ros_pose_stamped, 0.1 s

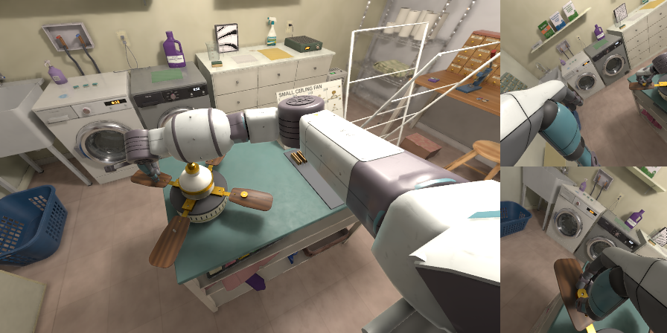R 759 99 122, 0 0 -100, 100 8 0, 14, tips 21 40 153, 34 75 155, 9 73 154. L 454 476 558, 0 0 -100, -100 0 0, 119, tips 21 14 152, 30 -130 154, 6 -130 154. Base. Head -25 46. Camera 148 -35 688, 63 -29 -72, -42 -91 0
right_pose: {position: {x: 0.7586, y: 0.0995, z: 0.1220}, orientation: {x: -0.677, y: -0.736, z: 0.000, w: 0.000}}
right_gripper: {position: 0.0139}
right_thumb: {thumb_x: 0.0212, thumb_y: 0.0396, thumb_z: 0.1526}
right_index: {index_x: 0.0343, index_y: 0.0749, index_z: 0.1552}
right_middle: {middle_x: 0.0094, middle_y: 0.0730, middle_z: 0.1537}
left_pose: {position: {x: 0.4543, y: 0.4763, z: 0.5581}, orientation: {x: -0.707, y: 0.707, z: 0.000, w: 0.002}}
left_gripper: {position: 0.1190}
left_thumb: {thumb_x: 0.0214, thumb_y: 0.0135, thumb_z: 0.1519}
left_index: {index_x: 0.0299, index_y: -0.1296, index_z: 0.1536}
left_middle: {middle_x: 0.0058, middle_y: -0.1301, middle_z: 0.1545}
base: {forward: 0.0000, left: 0.0000, turn_left: 0.000}
head: {pan: -0.437, tilt: 0.804}

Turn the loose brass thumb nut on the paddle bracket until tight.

right_pose: {position: {x: 0.7599, y: 0.1011, z: 0.1227}, orientation: {x: -0.832, y: -0.555, z: 0.003, w: -0.005}}
right_gripper: {position: 0.0000}
right_thumb: {thumb_x: 0.0241, thumb_y: 0.0625, thumb_z: 0.1443}
right_index: {index_x: 0.0311, index_y: 0.0606, index_z: 0.1502}
right_middle: {middle_x: 0.0087, middle_y: 0.0637, middle_z: 0.1495}
left_pose: {position: {x: 0.4543, y: 0.4770, z: 0.5579}, orientation: {x: -0.707, y: 0.707, z: -0.001, w: 0.001}}
base: {forward: 0.0000, left: -0.0001, turn_left: 0.000}
head: {pan: -0.436, tilt: 0.804}
